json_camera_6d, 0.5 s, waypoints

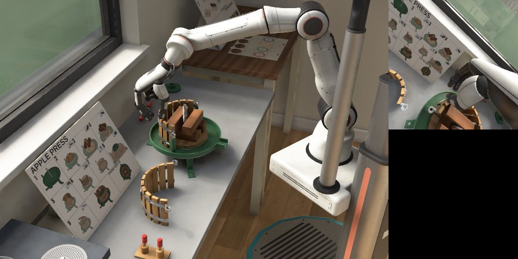R -138 -53 1748, 14 84 52, -96 -1 27, 20, tips 22 46 176, 34 87 178, 9 87 178, -14 58 87, -32 57 78. Base. Camera 1148, 0 -83 -56
{"arm": {"position": [-0.138, -0.053, 1.748], "rotation": [-0.232, 0.542, -0.808, -0.963, -0.012, 0.268], "gripper": 0.020, "thumb": [0.022, 0.046, 0.176], "index": [0.034, 0.087, 0.178], "middle": [0.009, 0.087, 0.178], "ring": [-0.014, 0.058, 0.087], "little": [-0.032, 0.057, 0.078]}, "base": [0.000, 0.000, 0.000]}

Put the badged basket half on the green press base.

{"arm": {"position": [-0.165, 0.092, 1.612], "rotation": [-0.100, 0.551, -0.829, -0.981, 0.086, 0.176], "gripper": 0.021, "thumb": [0.021, 0.045, 0.176], "index": [0.034, 0.087, 0.178], "middle": [0.009, 0.088, 0.178], "ring": [-0.014, 0.058, 0.093], "little": [-0.031, 0.056, 0.084]}, "base": [0.000, 0.000, 0.000]}
